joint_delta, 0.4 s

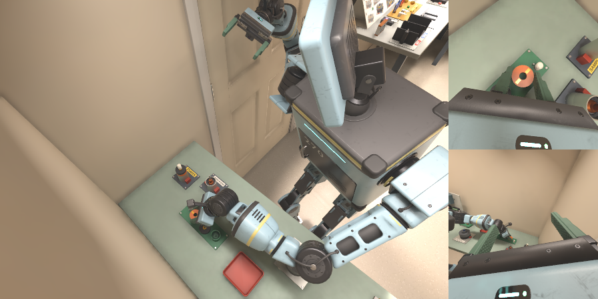R joints 132 137 -46 141 -33 53 -34, 192 -366 1364, 89 46 -7, 44 -79 44, 110. L joints 79 0 -75 76 -142 63 33, 558 -142 900, 46 -41 -79, -66 -75 0, 43. Torso joints 466. Camera 579 267 1841, -23 -53 -82, -86 50 -8

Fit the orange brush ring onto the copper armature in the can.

L543478520579514604551490
